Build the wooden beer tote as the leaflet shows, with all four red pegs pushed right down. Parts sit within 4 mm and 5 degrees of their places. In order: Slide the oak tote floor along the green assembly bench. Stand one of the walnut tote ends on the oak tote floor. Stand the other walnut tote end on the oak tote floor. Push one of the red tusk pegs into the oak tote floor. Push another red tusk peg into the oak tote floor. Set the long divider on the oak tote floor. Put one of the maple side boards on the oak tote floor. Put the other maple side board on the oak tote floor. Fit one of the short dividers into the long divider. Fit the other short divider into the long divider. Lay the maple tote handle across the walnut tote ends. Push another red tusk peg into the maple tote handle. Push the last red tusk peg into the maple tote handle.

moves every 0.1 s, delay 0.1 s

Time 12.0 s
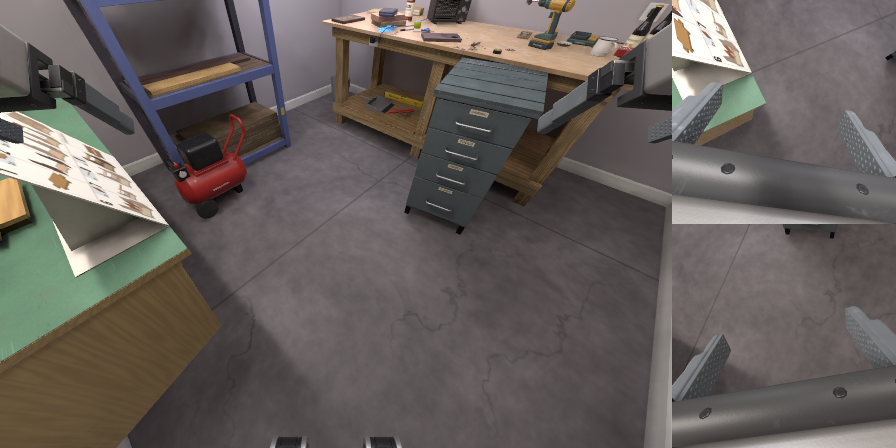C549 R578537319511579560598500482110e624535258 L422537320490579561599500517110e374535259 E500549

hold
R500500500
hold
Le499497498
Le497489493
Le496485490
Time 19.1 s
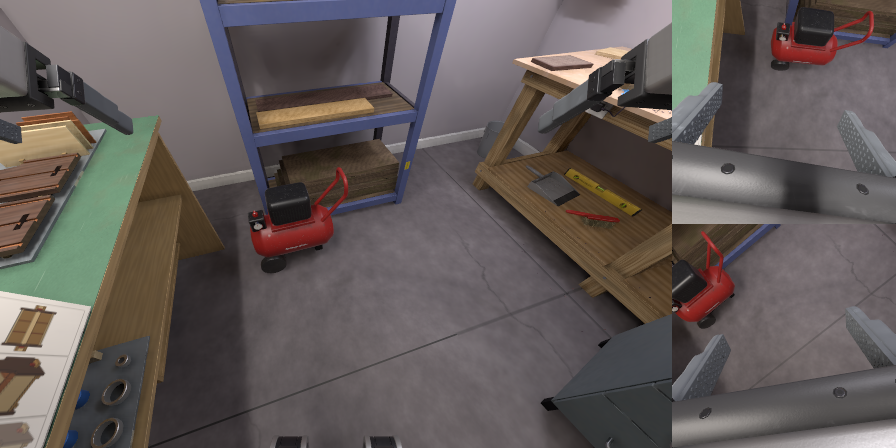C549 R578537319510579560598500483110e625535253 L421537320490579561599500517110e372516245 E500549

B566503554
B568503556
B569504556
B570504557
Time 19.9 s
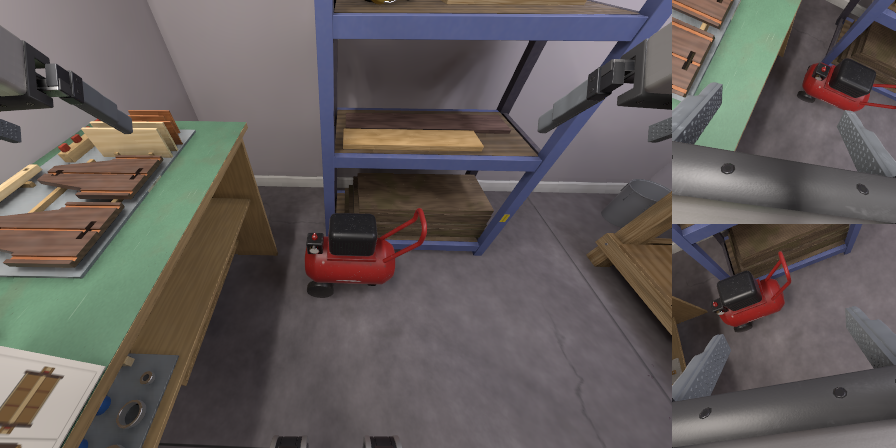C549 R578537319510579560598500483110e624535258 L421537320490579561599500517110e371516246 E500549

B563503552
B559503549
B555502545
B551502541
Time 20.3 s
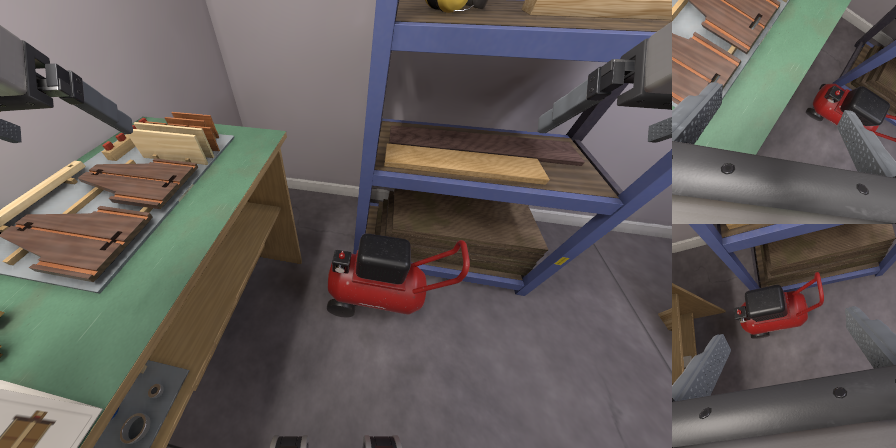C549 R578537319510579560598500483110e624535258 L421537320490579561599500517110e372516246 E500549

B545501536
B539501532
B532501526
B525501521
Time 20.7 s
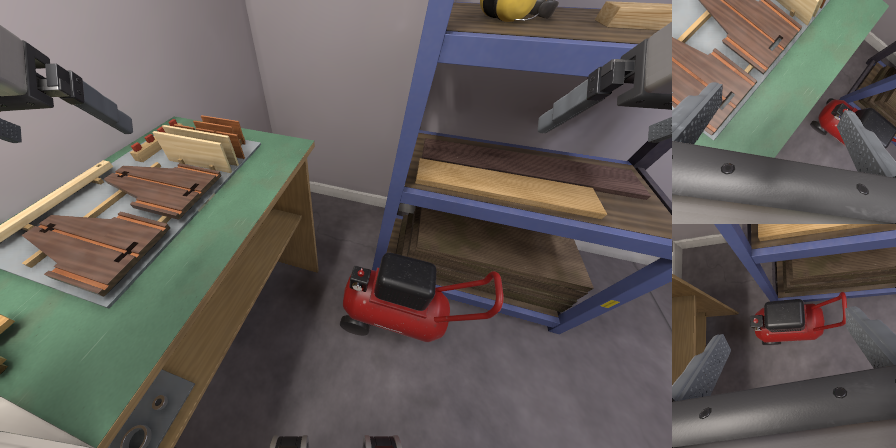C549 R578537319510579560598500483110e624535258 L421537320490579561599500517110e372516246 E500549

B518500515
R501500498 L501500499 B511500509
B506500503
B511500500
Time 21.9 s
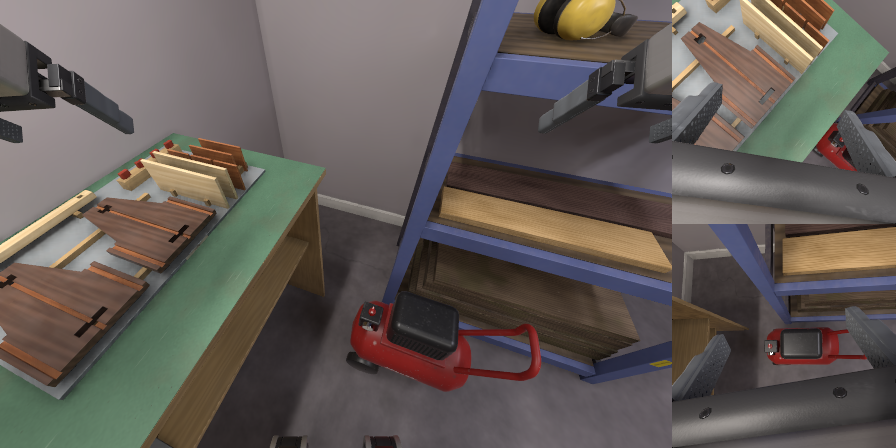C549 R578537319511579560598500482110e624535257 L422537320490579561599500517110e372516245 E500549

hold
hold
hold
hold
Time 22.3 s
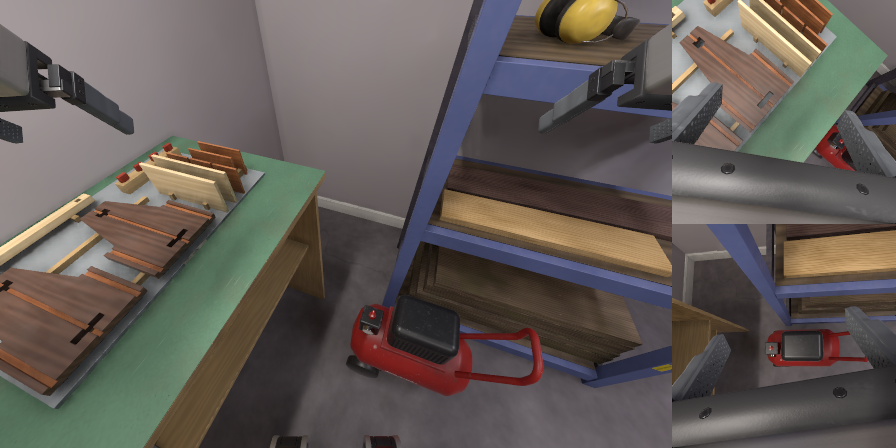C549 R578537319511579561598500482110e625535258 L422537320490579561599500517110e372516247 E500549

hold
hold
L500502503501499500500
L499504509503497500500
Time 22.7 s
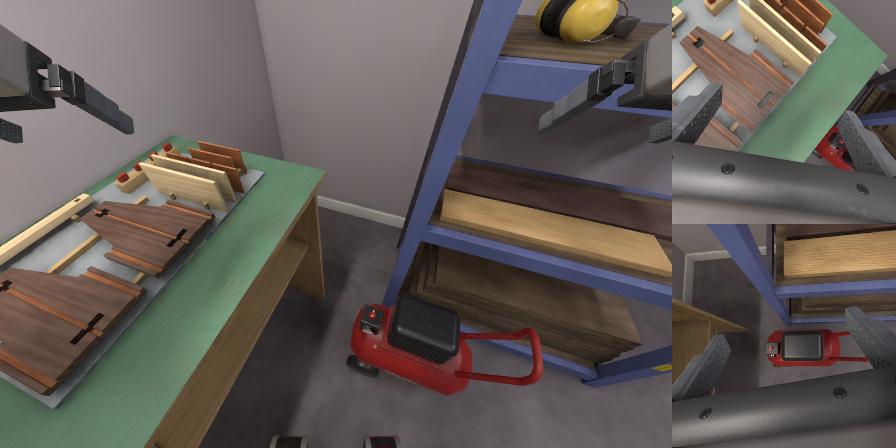C549 R578537319511579561598500482110e625535258 L422537320490578561599500517110e372516246 E500549

L499508516505493501500
L499511523507490501500
L498514530509488501500
L497516534511486501500
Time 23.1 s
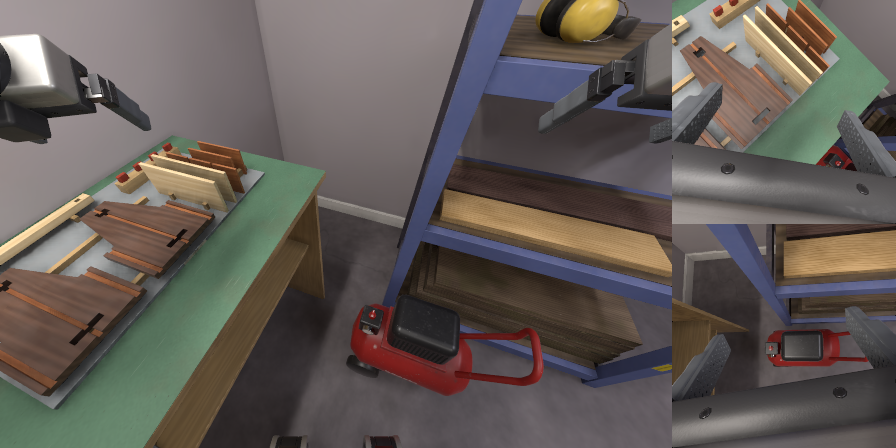C549 R578537319511579561598500482110e624535258 L421541328481573566596499529110e373514250 E500549

L497516534512486502500
L497516534512486502500e515491531
L497517534512485501500e517492533
L497516534512485501500
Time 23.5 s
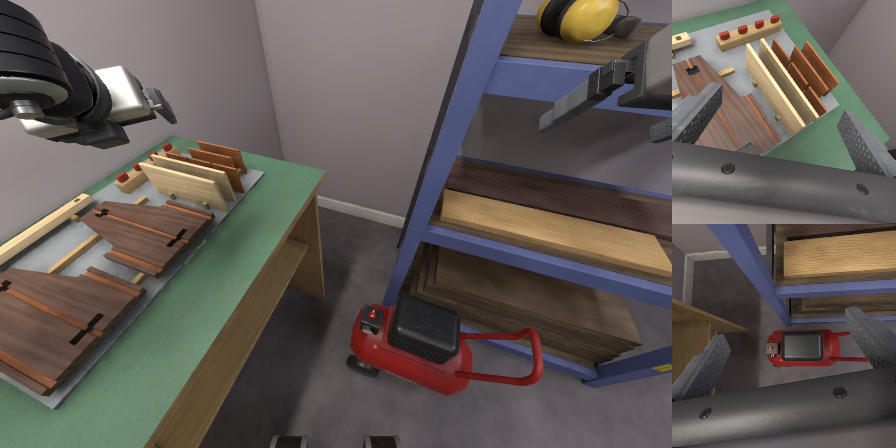C549 R578537319511579561598500482110e624535258 L420549345462559572586493551110e380510267 E500549

L497516534511485501500
L496516534511486502500
L496517533512486502500
L497517532512485501500e529509534
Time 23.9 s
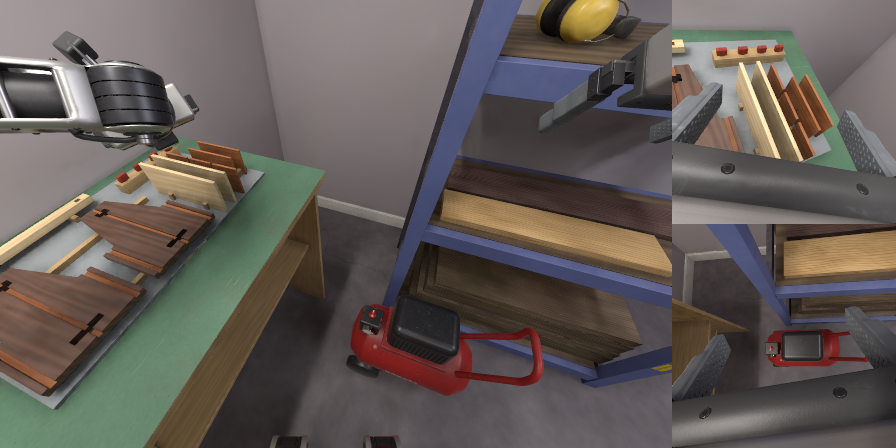C549 R578537319511579561598500482110e624535258 L418557360445546570573485567110e391512282 E500549

L497516533511485501500e533509533
L497515533511485502500
L497516532511485502500
L497516531511486501500
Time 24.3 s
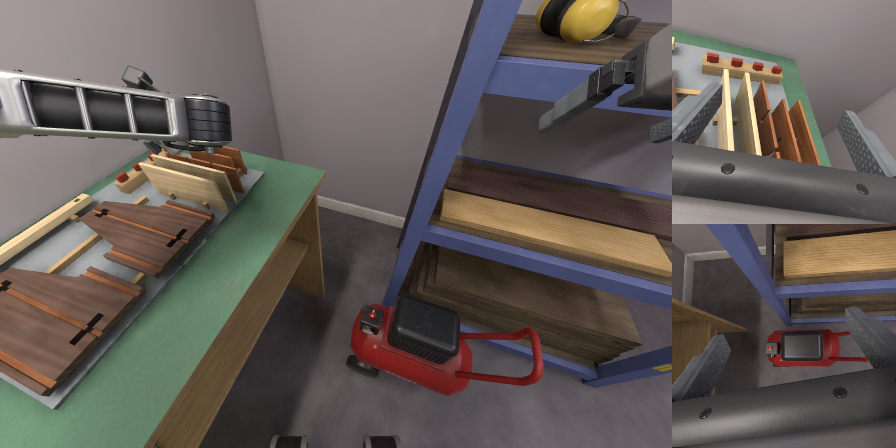C549 R578537319511579561598500482110e624535258 L417564374429533562557474578110e406519296 E500549

L496516525510486500500
L494516516509486498500
L492515502506487494500
L489513488504487491500
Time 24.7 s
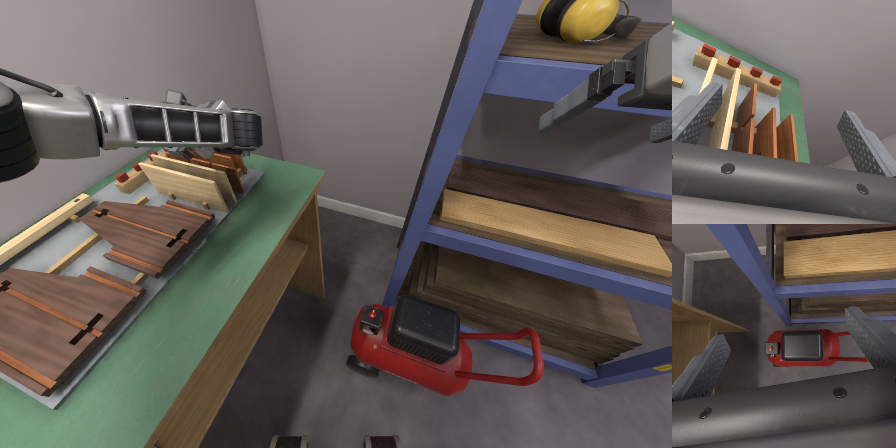C549 R578537319511579561598500482110e624535258 L415570382419528552541463584110e416526302 E500549

L487512477502488488500
L486513470500489486500
L486513467500489485500
L486513466500488485500
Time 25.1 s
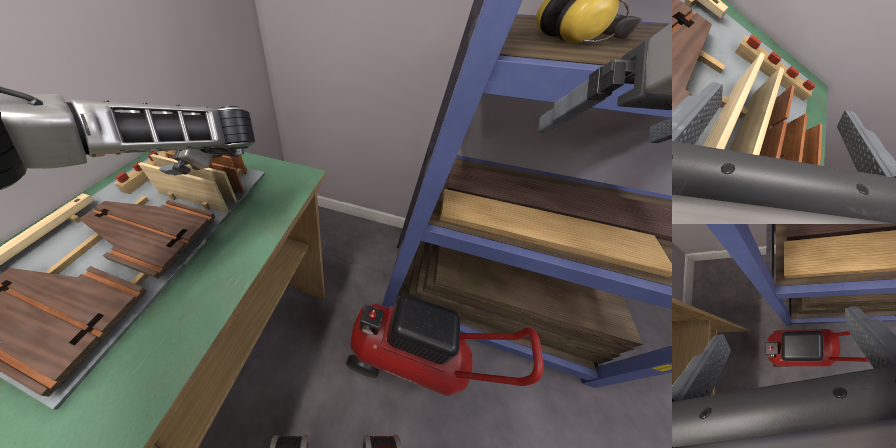C549 R578537319511579561598500482110e624535258 L409576371418542538518456588110e411528300 E500549

L486512466500488485500
L487512467499489485500
L487512467499489485500e476500483
L487512467500488486500e476498481
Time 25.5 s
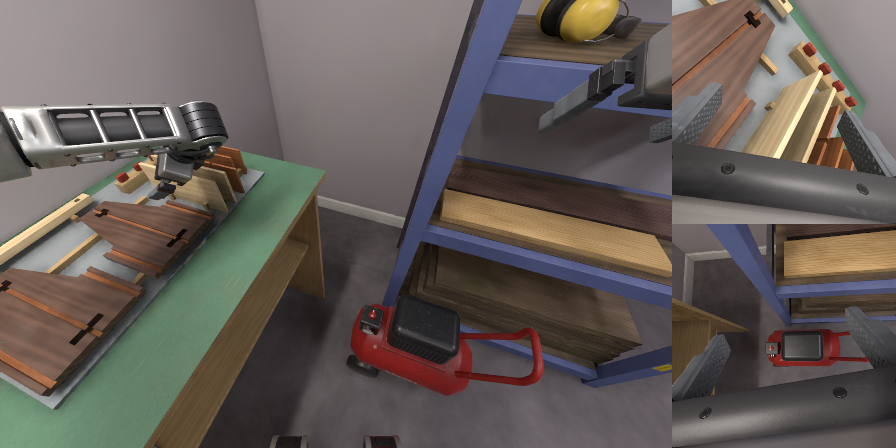C549 R578537319511579561598500482110e625535258 L403582355425563522489455589110e397529291 E500549

L488512467500488486500e476501478
L488512467500489485500
L488512467500489485500
L488512468499489485500
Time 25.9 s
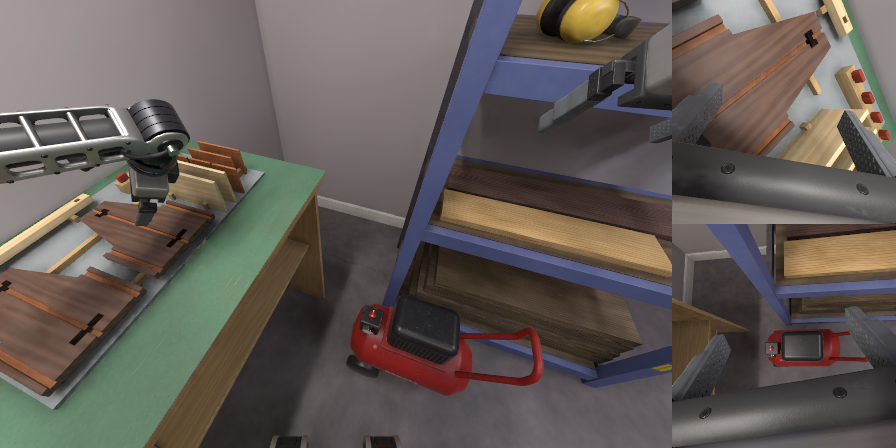C549 R578537319511579561598500482110e625535258 L398587340438578511465460585110e386530280 E500549

L489512468499489485500
L489511468500488485500
L489511468500488486500
L489511468500489486500
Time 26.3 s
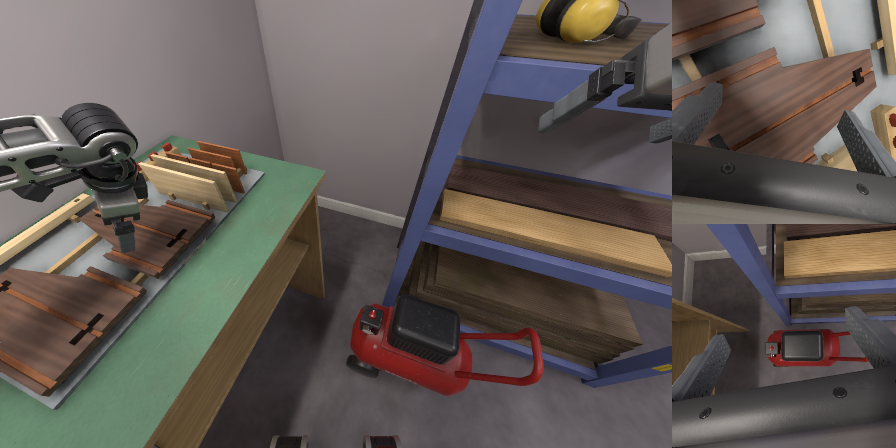C549 R578537319511579561598500482110e625535258 L393591328454589502445469578110e379531270 E500549

L488510467500489486500
L487509465499489487495
L484507462499490489500
L481505459499491492493
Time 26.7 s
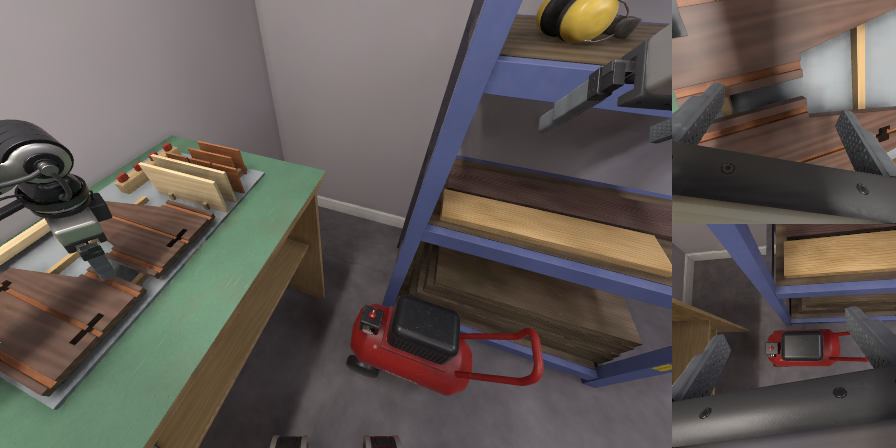C549 R578537319511579561598500482110e625535258 L387596310474597495427484566105e371531248 E500549

L478503455499492494500
L476502453499492496494
L476501452498492497500
L475501452498492497493e504496452
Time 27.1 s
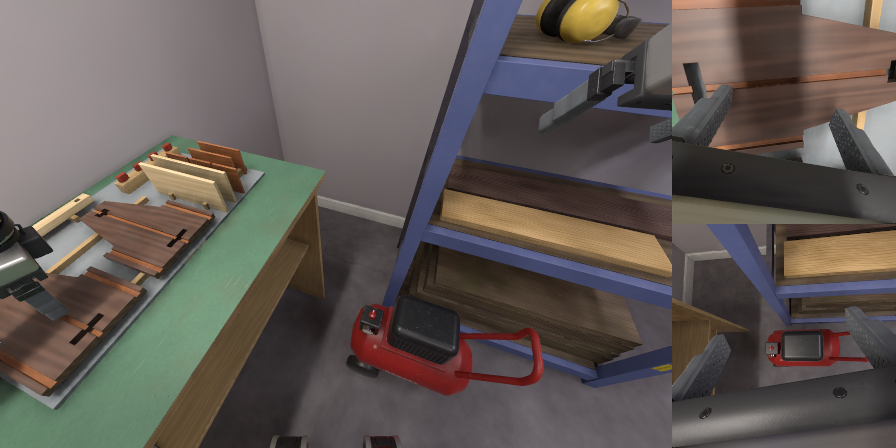C549 R578537319511579561598500482110e625535258 L376597290482598491418490556093e370528227 E500549

L475501453498492497500e507499452
L476501452498492497494
L476501452498492497500
L476501453498492497496
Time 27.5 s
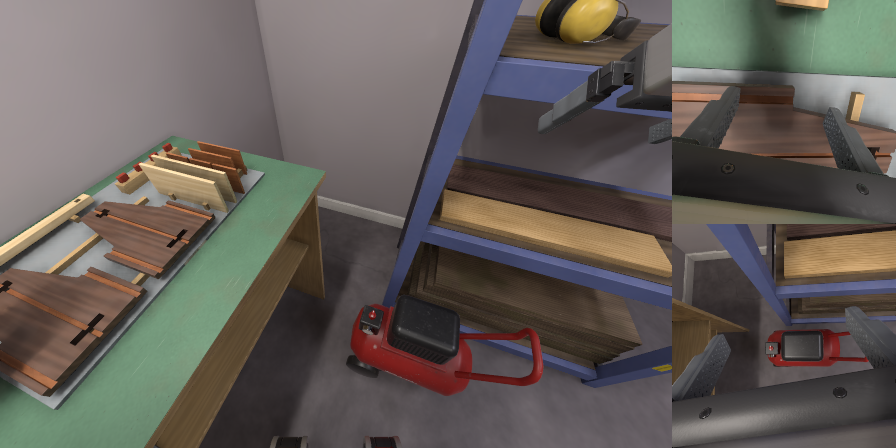C549 R578537319511579561598500482110e625535258 L365597269488598487411496546080e374527206 E500549

L478501458499493497500
L481501464499494498500e513498475
L487500475499496498500e509501484
L492500485499498499500
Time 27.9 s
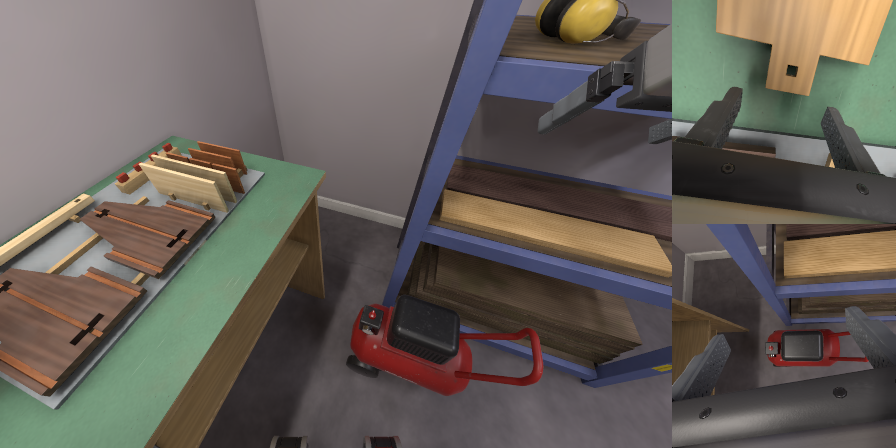C549 R578537319511579561598500482110e625535258 L357597254493599485408500538076e380525195 E500549

hold
L499500498500499500497
L500500500500500500497
hold
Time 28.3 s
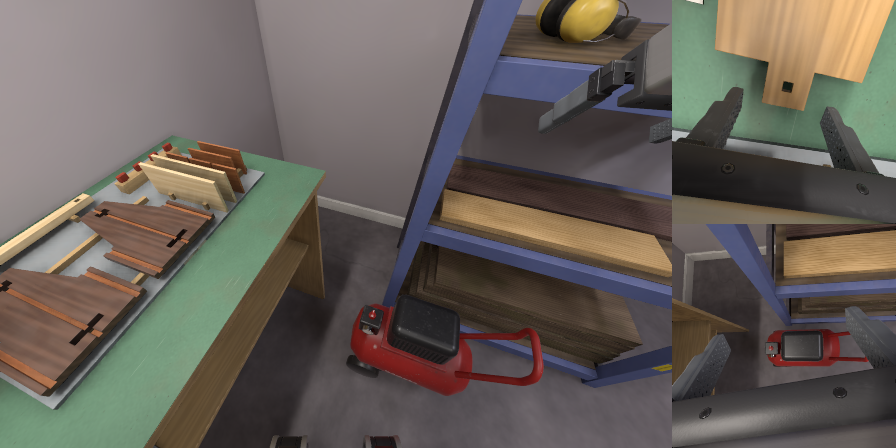C549 R578537319511579561598500482110e625535258 L356597252494599484407500537073e380525194 E500549

hold
hold
L498507500
L497514500499499500500
L498519499
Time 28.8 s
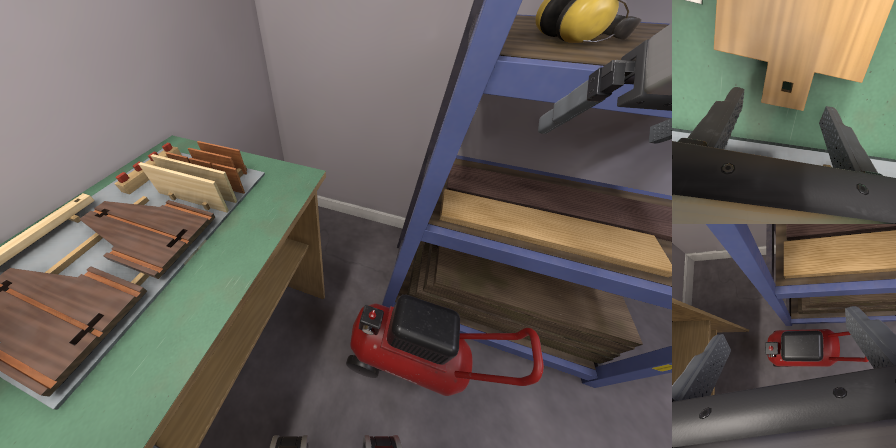C549 R578537319511579561598500482110e624535258 L356600252494598484407500537073e379525195 E500549

L499520500
L500521500
L500520500e497506505
L500513500
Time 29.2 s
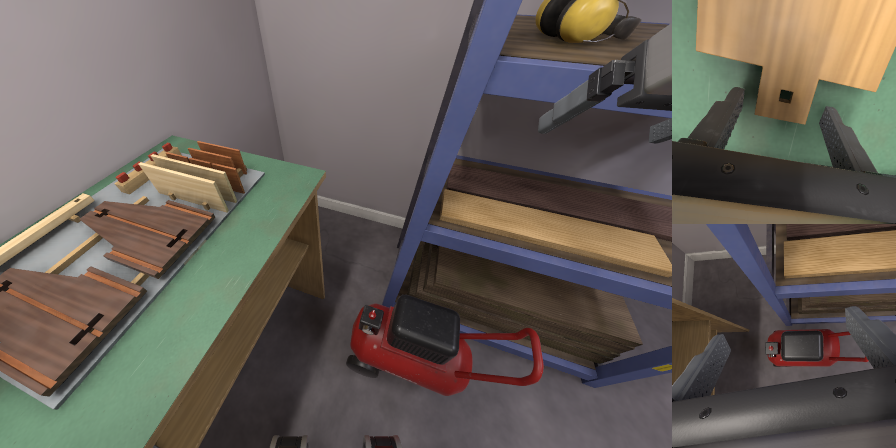C549 R578537319511579561598500482110e624535258 L355607252494598483407501537073e378525197 E500549

L500506500
hold
hold
L500500500500500500460
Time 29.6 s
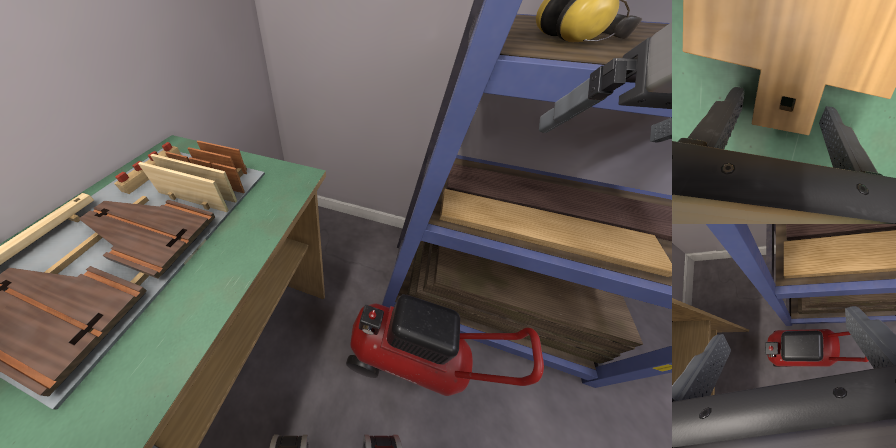C549 R578536319511579561598500482110e624535258 L355611252494598483407500537073e378527198 E500549

L500500500500500500460
L500500500500500500460
L500500500500500500490
L500500500500500500490
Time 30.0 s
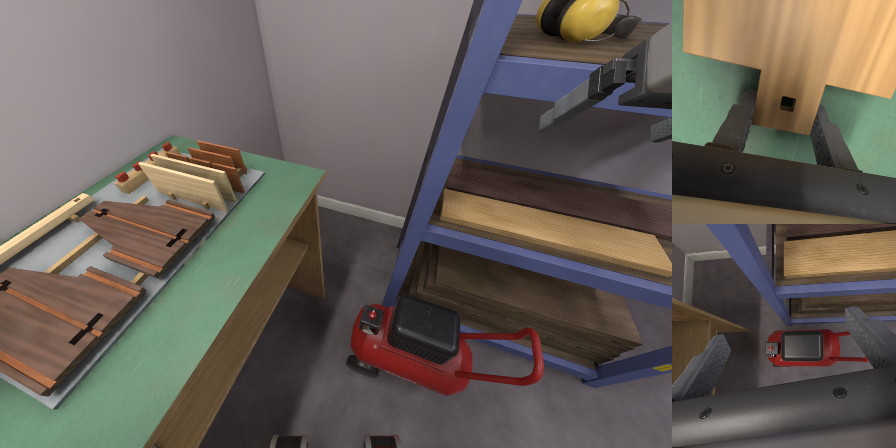C549 R578536319511579561598500482110e624535258 L355611252494598483407500537050e378527198 E500549

L500500500500500500490
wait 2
L500500501
L501500505
L503500510
L504500516
L504500518500499500500
L502500512
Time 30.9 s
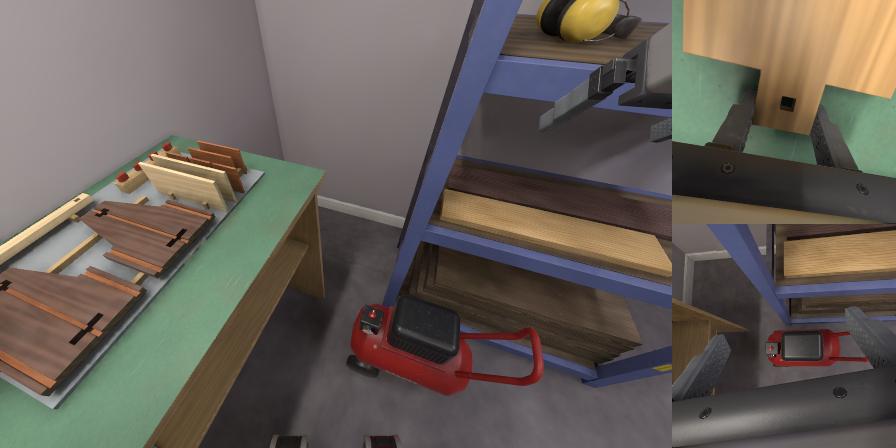C549 R578536319511579561598500482110e624535259 L356611256494598483407500536050e376527201 E500549

hold
L500500500
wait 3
L500500499
hold
hold
L500500499500500500524
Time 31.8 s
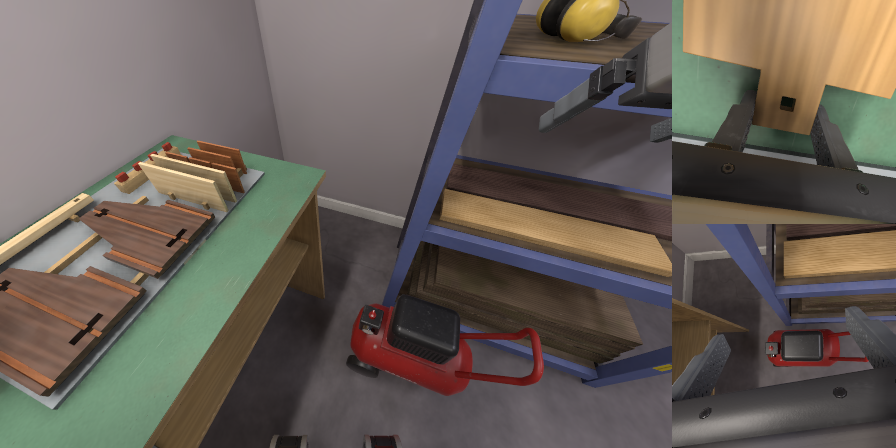C549 R578536319511579561598500482110e624535258 L357611259494598483407500536050e375527204 E500549

hold
hold
hold
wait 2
L500496500
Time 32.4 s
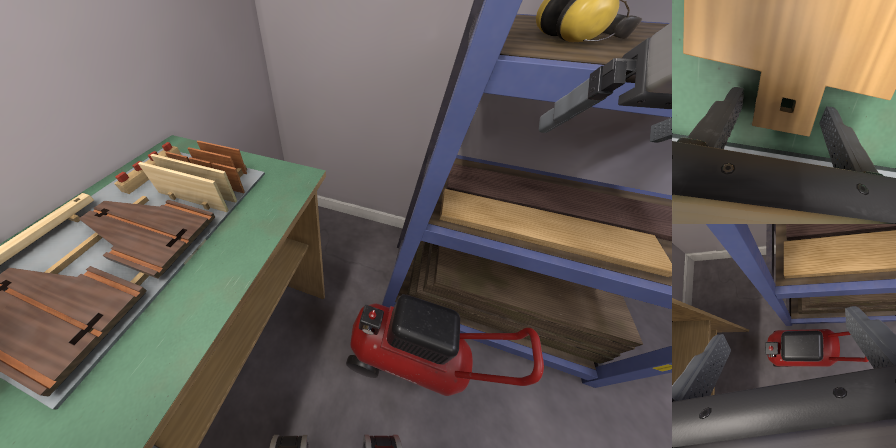C549 R578536319511579561598500482110e624535258 L357611258494598483407500536074e375527204 E500549

L500490500
L500482500
L501473501500501500500e504500491
L503469503500503500500
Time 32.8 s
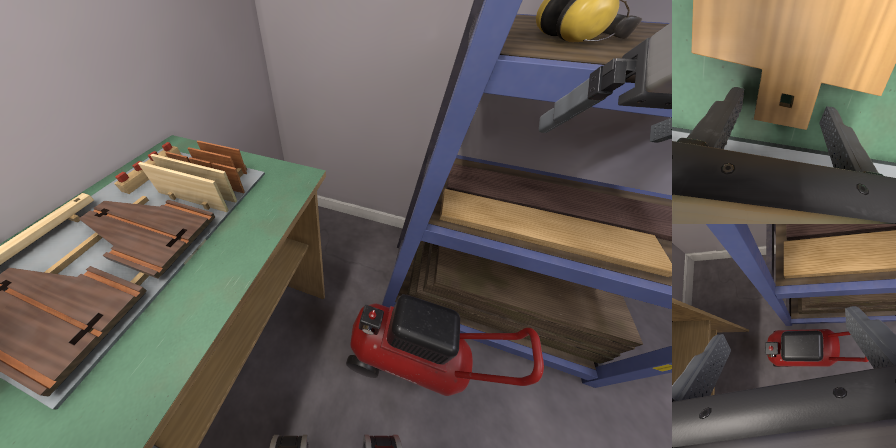C549 R578537319511579561598500482110e624535258 L357605258494598483407500536074e376527201 E500549

L506471507501505499500
L509473511501509499500
L513474516500514499500
L517474519500517498500
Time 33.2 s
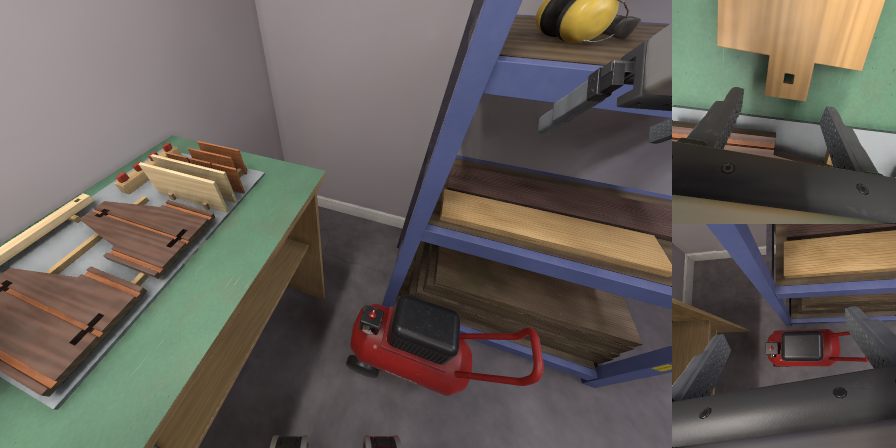C549 R578537319511579561598500482110e625535258 L360592262493599485411500546074e376526201 E500549

L518473520501517498500e495505511
L518472521501518498500
L518472521501518497500
L519473522501518497500
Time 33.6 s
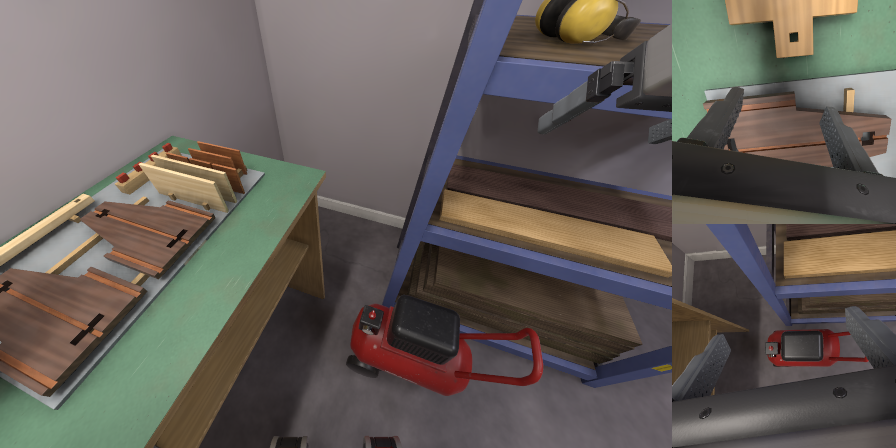C549 R578537319511579561598500482110e625535258 L368580271492599488427502568074e374528206 E500549

L518472522501518498500
L517474522501518498500
L516478524501518498500
L512487529501517498506
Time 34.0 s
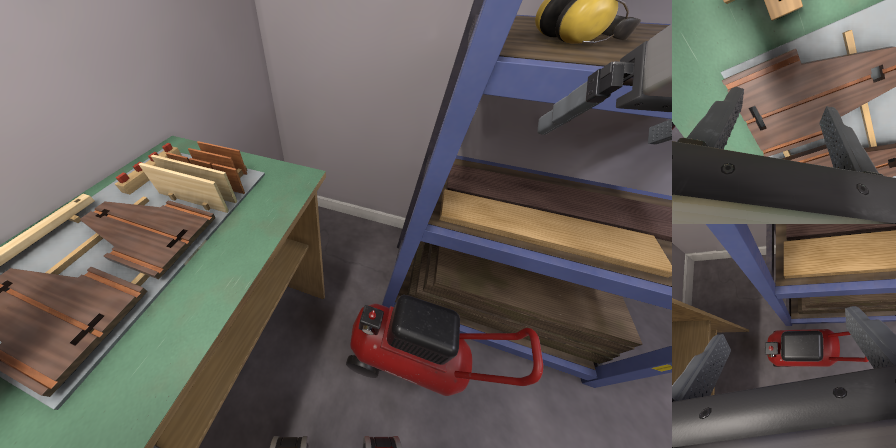C549 R578537319511579561598500482110e625535258 L375570279493599491446503584074e372528213 E500549

L508497534500517498500
L503508540500518498505
L499517545501518498500
L497523547502517498506
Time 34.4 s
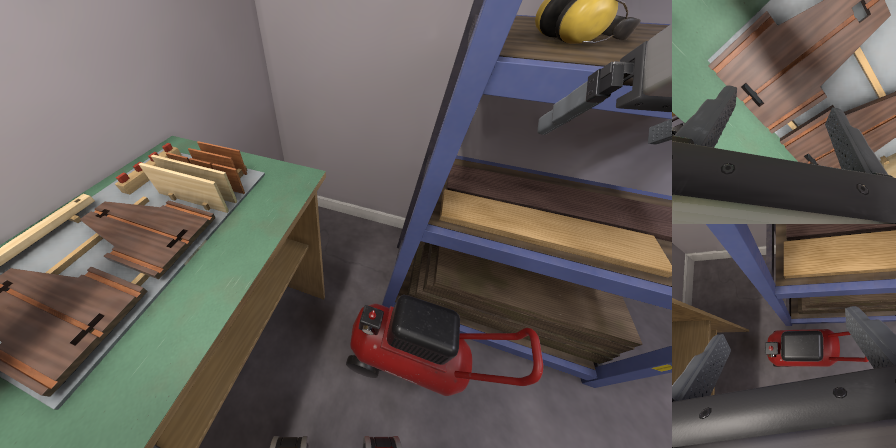C549 R578537319511579561598500482110e625535258 L379569297494600494474504596085e369528232 E500549

L496524548502517498500
L496524549501517498507
L496524549501518498500
L496525548502518498506
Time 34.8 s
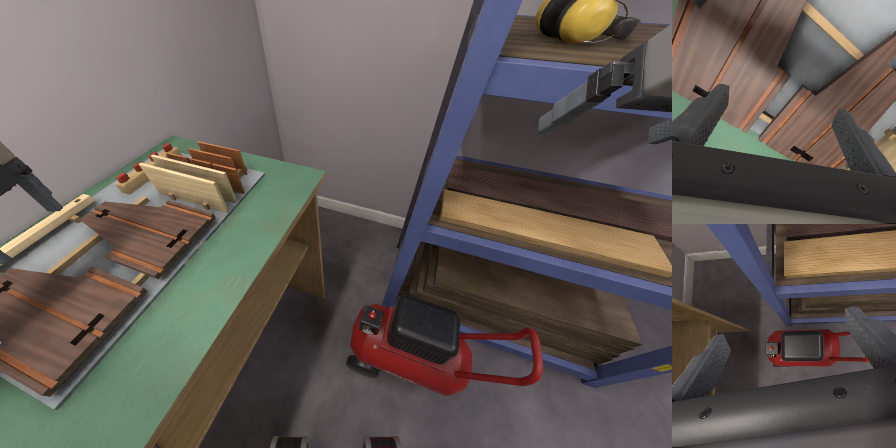C549 R578537319511579561598500482110e625535258 L378579318497600496500504600098e372530251 E500549

L496524548502517499500e513506541
L496522545502516499504
L496519540502514499500
L497516530501511499500
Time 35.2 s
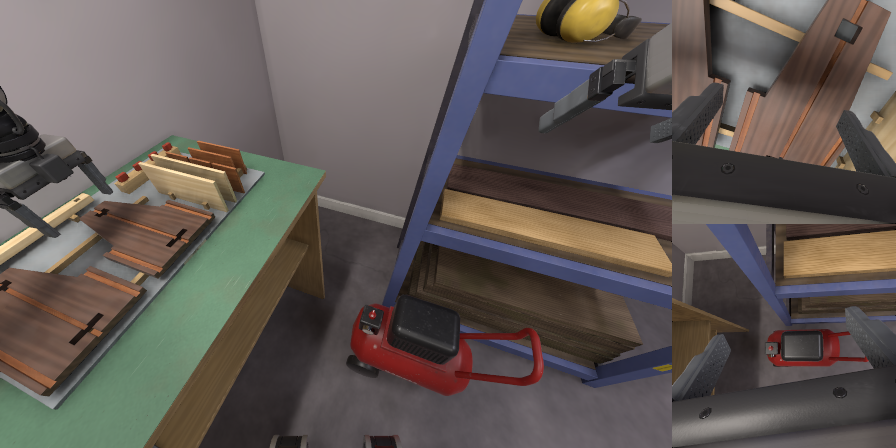C549 R578536319511579561598500482110e624535258 L377588338499600499525501597108e378533268 E500549

L498510520501507500500
L498505511501504501500
hold
hold
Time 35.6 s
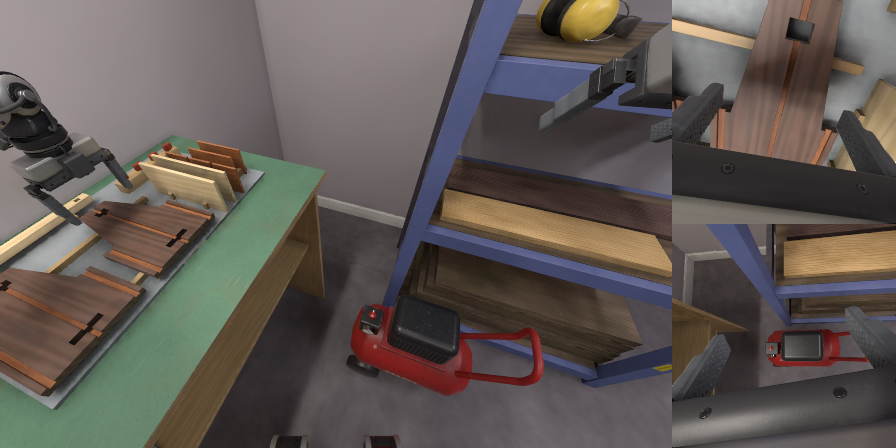C549 R578537319511579561598500482110e624535258 L376592346500600499535501594108e382534274 E500549

hold
hold
hold
Le500496501
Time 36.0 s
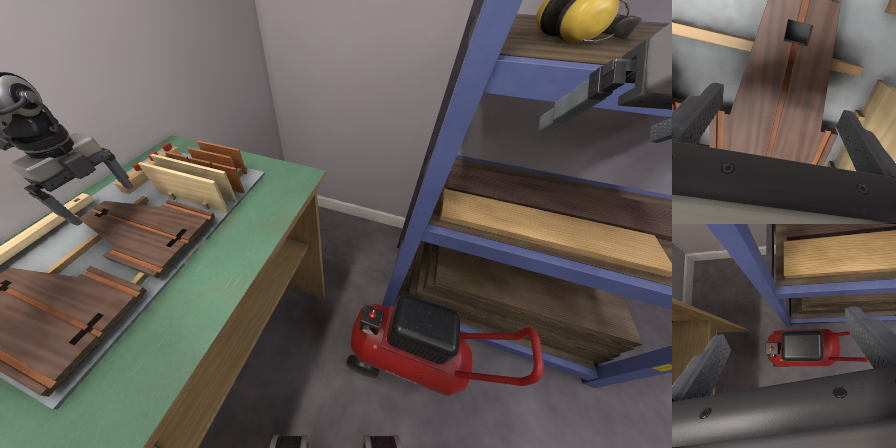C549 R578537319511579561598500482110e624535258 L376592346499600500535501594108e382534274 E500549

Le500492502
L500500501e500489502
Le499488500
Re500501501 Le500489500
